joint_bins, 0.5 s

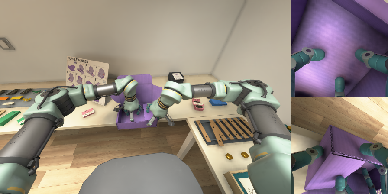R joints 89 40 -91 126 -132 87 156, 452 -92 63, 26 25 -93, 2 96 27, 69, tips 0 -38 147, 39 23 147, -38 23 147. L joints 86 14 -92 87 -128 106 98, 514 21 16, 1 0 -100, 53 85 1, 57, tips 0 37 146, 31 -17 145, -32 -18 145. Torso joints 269. Base. Head -7 40. Camera 107 -12 514, 76 -9 -65, -12 -99 0

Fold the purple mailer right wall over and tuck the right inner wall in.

136 111 117 97 158 146 86 0 128 163 114 91 107 109 160 110 108 128 128 128 128 128 128 128 115 128 128 128 128 128 128 128 128 128 128 128 128 128 128 128
